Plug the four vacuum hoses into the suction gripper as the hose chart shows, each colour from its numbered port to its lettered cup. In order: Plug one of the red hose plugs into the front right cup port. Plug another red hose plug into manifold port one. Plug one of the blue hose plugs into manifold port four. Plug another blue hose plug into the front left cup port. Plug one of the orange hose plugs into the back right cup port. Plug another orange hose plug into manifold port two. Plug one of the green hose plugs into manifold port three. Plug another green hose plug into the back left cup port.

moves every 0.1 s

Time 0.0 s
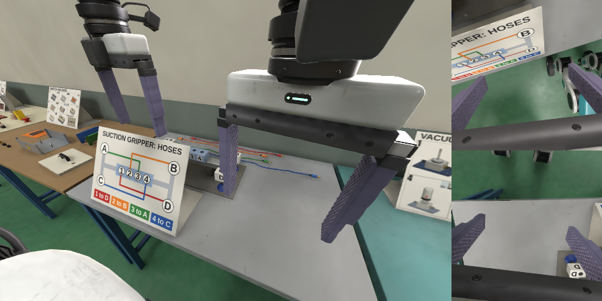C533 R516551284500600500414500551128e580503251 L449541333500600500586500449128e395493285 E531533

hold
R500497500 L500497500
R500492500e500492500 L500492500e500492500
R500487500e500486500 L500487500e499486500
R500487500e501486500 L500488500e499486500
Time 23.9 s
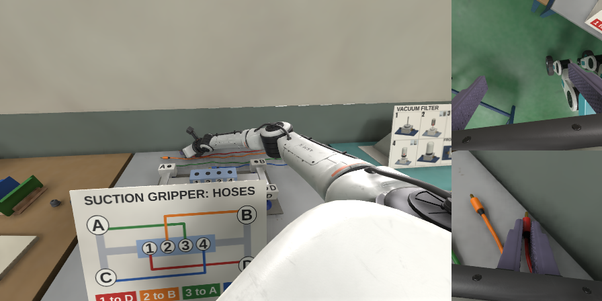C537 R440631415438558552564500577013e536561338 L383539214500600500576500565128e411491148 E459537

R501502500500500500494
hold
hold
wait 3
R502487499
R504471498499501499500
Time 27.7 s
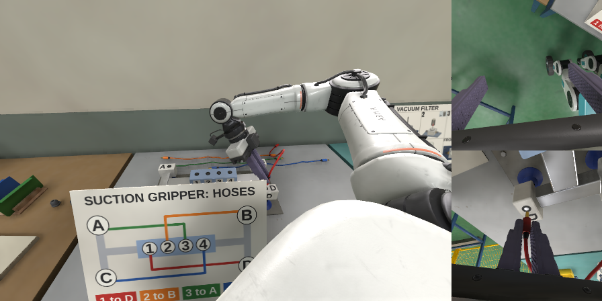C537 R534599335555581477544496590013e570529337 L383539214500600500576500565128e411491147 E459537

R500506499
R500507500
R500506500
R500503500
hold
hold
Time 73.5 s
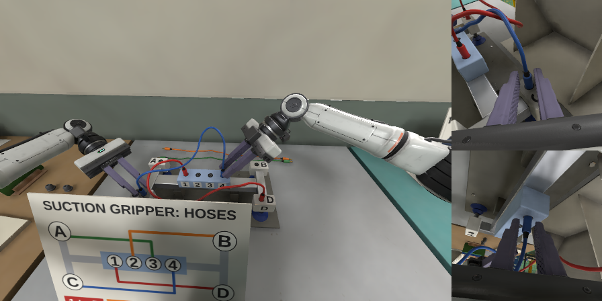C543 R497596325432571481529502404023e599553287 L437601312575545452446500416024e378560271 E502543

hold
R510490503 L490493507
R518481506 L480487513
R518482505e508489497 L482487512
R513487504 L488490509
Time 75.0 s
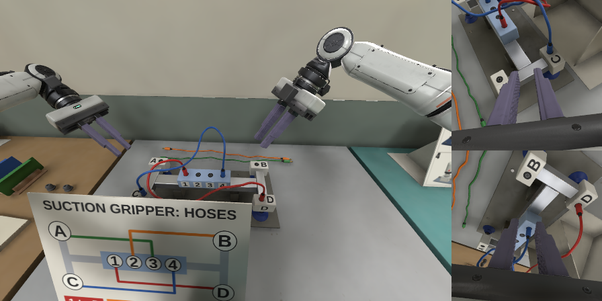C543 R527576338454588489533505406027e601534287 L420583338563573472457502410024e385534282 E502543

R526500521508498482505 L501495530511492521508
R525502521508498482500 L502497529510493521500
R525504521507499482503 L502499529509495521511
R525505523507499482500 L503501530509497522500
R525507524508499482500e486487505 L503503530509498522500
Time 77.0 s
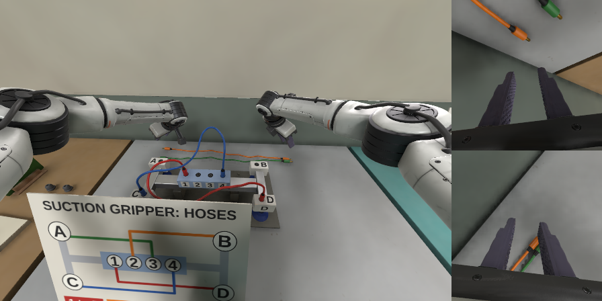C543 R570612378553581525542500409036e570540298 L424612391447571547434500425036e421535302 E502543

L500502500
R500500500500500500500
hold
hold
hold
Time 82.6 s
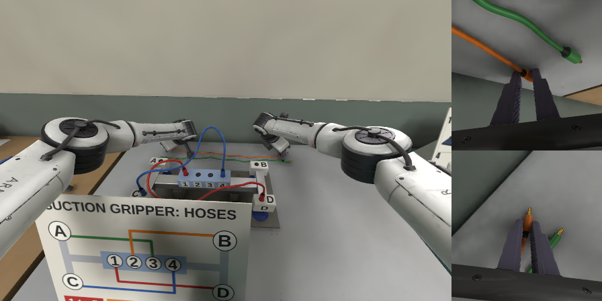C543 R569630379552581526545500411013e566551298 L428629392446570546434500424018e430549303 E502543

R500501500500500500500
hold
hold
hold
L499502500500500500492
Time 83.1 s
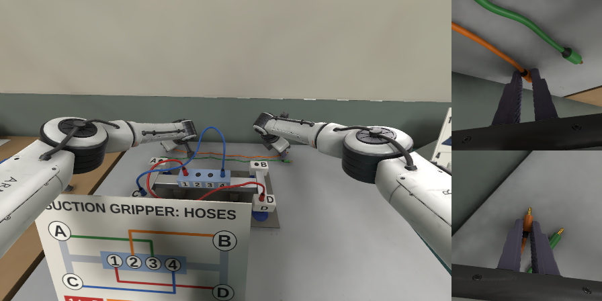C543 R569630379552581527545500411013e566551298 L429629392447571547434500425014e430549303 E502543

L499502500500500500492
R501501500 L499502500499500500493
L499502500499500500494
L499502500500500500494
hold
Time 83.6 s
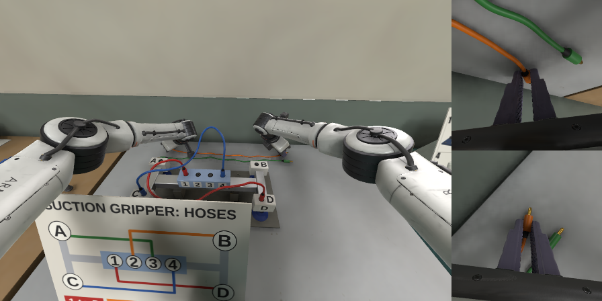C543 R569630379552581527545500411013e566551298 L429629392447571547434501424013e430549303 E502543

hold
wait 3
R501487500 L499487500e499487502
R500471500 L500471499e492477501
R498456498500501502500 L501455497499500499500
R495450494499502506500 L504450492498500497500
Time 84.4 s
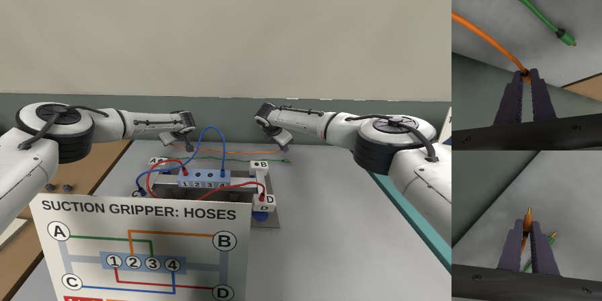C543 R568618379551582526545501411013e570543298 L430618391448572546434500425013e426540303 E502543

R491449492498504511500e519466495 L509448488498502493500
R488452489498505516500e520467494 L514450484497503490500
R484456485498506521500 L518454480495504488500e475468487
R482462482497507523500 L522460476494506486500e475473486
R481469482497508524500 L524467474493507485500e476479486
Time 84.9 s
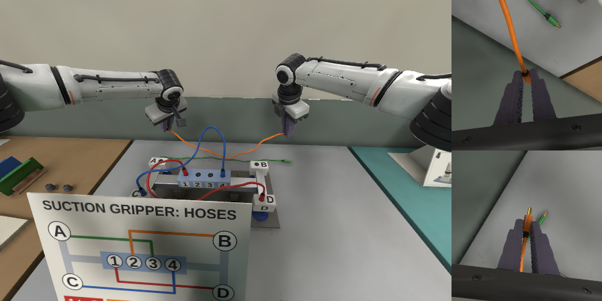C543 R561593372525595520534511406013e584528294 L438592381466583544430509429013e412522297 E502543

R480475481497508524500 L524474472491507486500
R479480481497507524500 L525480470489508486500
R479485481497507524500 L526484468487509486500
R479489480497508523500 L526489467485509486500
R480492480497508523500 L526492467483509486500
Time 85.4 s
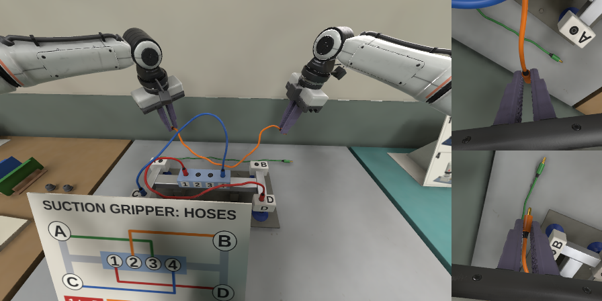C543 R550582361483597515513517402013e599529287 L452582364496596528422514439013e403518291 E502543

R481495481498507523500 L526495467481509486500
R482497483498506521500 L524497467480509487500
R483499484497505520500 L523500468479508488500e509508507
R483502484497505519500 L521502470479508489500e512509508
R484505485498506518500 L520503471479508489500e514513510
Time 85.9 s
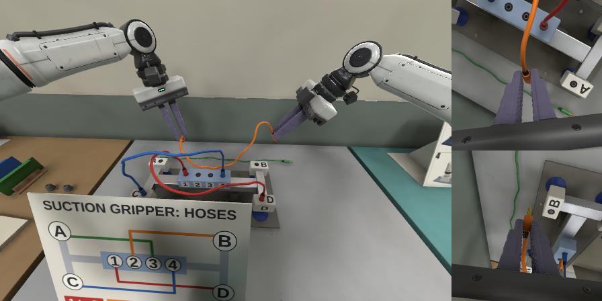C543 R540581351449584516494515401013e613538278 L465581346521597488416512447013e406523294 E502543

R485506487499505517500 L519503472479507489500
R486508487499505517500 L517504473479506490500
R487511488498505516500 L516506475479505490500
R487514489498504516500 L515508476479505490500
R487517491498504514500e509516485 L514511478480505491500
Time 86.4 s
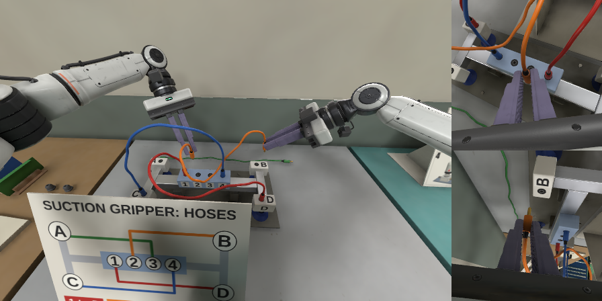C543 R532586344427565520480508402013e621549267 L474583332535578449412509453013e415534300 E502543

R489521494499503509500e504511492 L511514483488503494500
R491523496 L507515489
R494515497 L502509495
hold
L500500500
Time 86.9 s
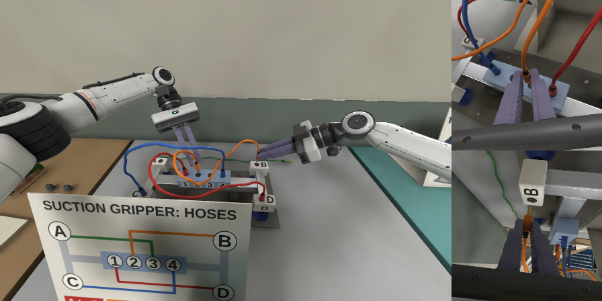C543 R528595342422559522477505403013e622553265 L477589326538570440411509455013e417540301 E502543

hold
L500500500
hold
hold
hold
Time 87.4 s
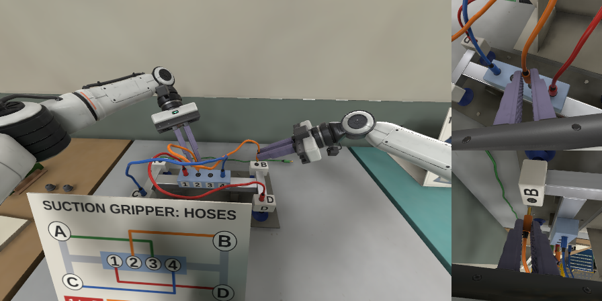C543 R528595342422559522477505403013e622553265 L477589326538570440411509454013e416540301 E502543

hold
hold
hold
hold
hold
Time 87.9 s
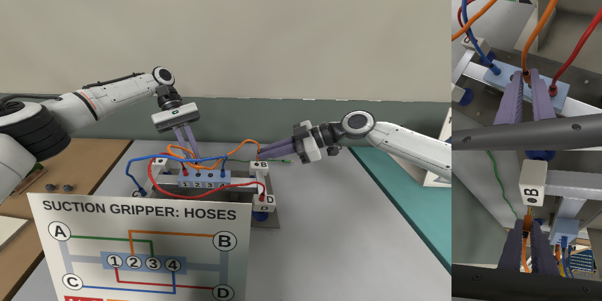C543 R528595342422559522477505403013e622553265 L477589326538570440411508454013e416540301 E502543

hold
hold
hold
R499504500 L499503499498500502500
R499507499 L499507499497500504500
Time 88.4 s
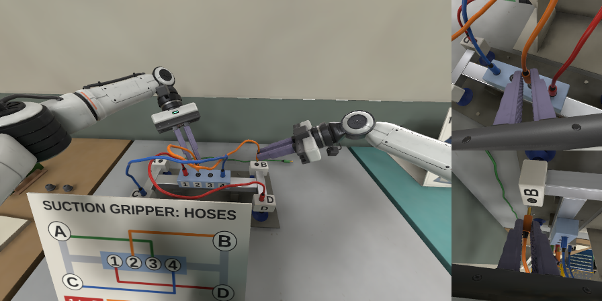C543 R528595342422559522477505403013e622554265 L477589326537570439411507454013e417540301 E502543

R500507499 L500508499498500503500
R500506500 L500506500
R500506500 L499506500
R500506500 L500506500
hold
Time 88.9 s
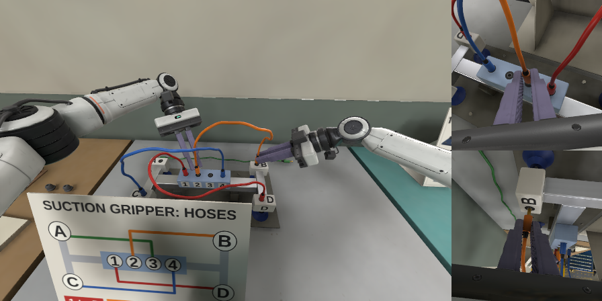C543 R528599342422559522477505403013e622555265 L477593326535570438411504454013e419542301 E502543

hold
L500501500
hold
hold
hold
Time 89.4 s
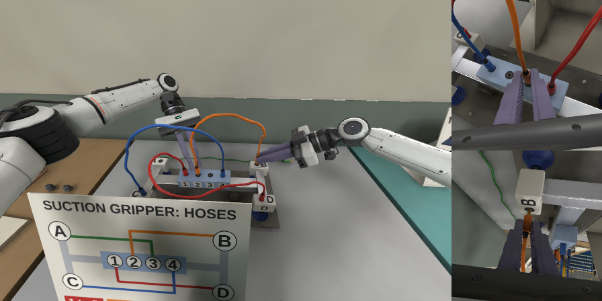C543 R528599342422559521477505403013e622555265 L477593326535570438411504454013e419542301 E502543

hold
R500506500 L500505500
R500510500 L500509500e501501501
R500511500 L500511501e501501499
R500511500 L500511501
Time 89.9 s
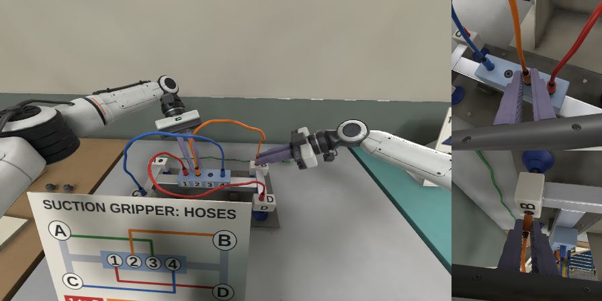C543 R528601342422558522477506403013e621557265 L477595326535570438411504454013e419543302 E502543

R500512501 L500512501
R500513501 L500511501
hold
R500508500
R500505501 L500504500
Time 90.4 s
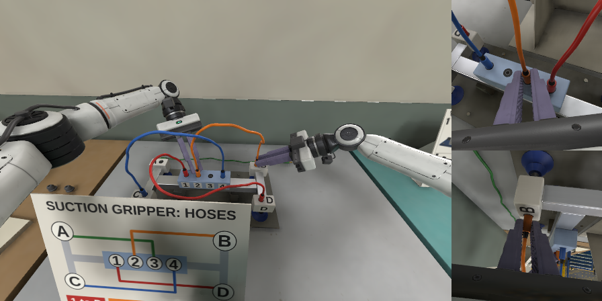C543 R528603343421558522477506403013e621558265 L477597327536569437411504454013e420544302 E502543

R500501501 L500501500
R499499500 L500499500
R499498500 L500498500
hold
hold
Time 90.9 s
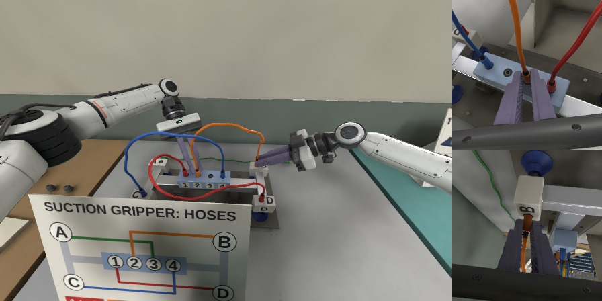C543 R528603342423560521477505403013e621557265 L477597326535570438411504454013e419544301 E502543

R500498500500500500515 L500498500500500500514
R500498500501500500510 L500498500500500500510
hold
hold
R500501500
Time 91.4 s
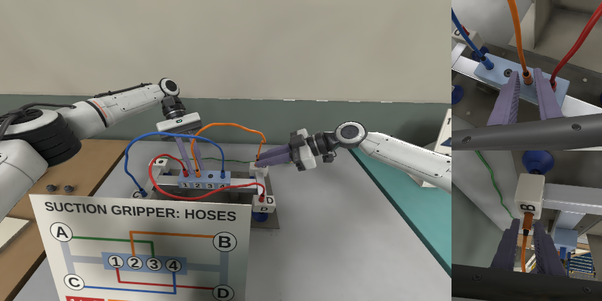C543 R528602342423559522477506403023e621557265 L477596326535570438411504454023e419543301 E502543

L500500500
hold
hold
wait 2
R511492497 L496491506
R523482494 L492481513501499501500
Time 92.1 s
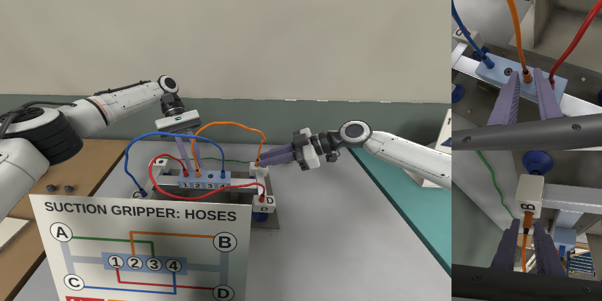C543 R531600341423559522477506403023e622556263 L476594328535570438411503454023e420543301 E502543

R531476492 L489475517506493505500
R534474492 L486474519511487509500
R530476494499499498500 L483477517512484511500
R525481498499498494500 L484483514512483512500e472473487
R522488501500497489500 L485487513512483512500
